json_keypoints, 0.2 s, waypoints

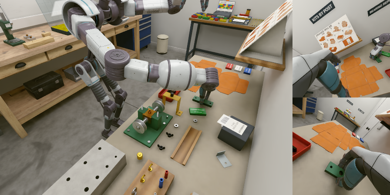R 875 -159 21, 1 0 -100, 16 99 0, 34, tips 21 30 153, 34 85 154, 10 85 154. L 659 164 462, 0 0 -100, -100 0 0, 119, tips 22 14 152, 30 -130 154, 6 -130 154. Base. Camera 875 -1007 656, -32 71 -63, 91 42 0
{"right": {"points": [874.1, -159.2, 141.0, 870.5, -185.6, 20.9, 879.4, -132.1, 21.1], "thumb": [21.4, 30.4, 153.0], "index": [33.8, 85.0, 154.2], "middle": [9.5, 85.0, 154.4]}, "left": {"points": [659.2, 164.5, 581.8, 589.8, 163.9, 461.8, 728.8, 163.9, 461.9], "thumb": [21.5, 13.6, 151.9], "index": [29.9, -129.6, 153.6], "middle": [5.8, -130.1, 154.5]}, "base": [0.0, 0.0, 0.000]}

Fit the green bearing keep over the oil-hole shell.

{"right": {"points": [874.2, -159.1, 147.0, 871.7, -178.2, 27.0, 878.1, -139.5, 27.1], "thumb": [23.4, 56.0, 146.0], "index": [32.6, 73.4, 151.4], "middle": [8.8, 71.3, 149.5]}, "left": {"points": [659.2, 163.9, 581.9, 589.7, 163.8, 461.9, 728.7, 163.8, 461.8]}, "base": [-0.1, 0.5, 0.000]}
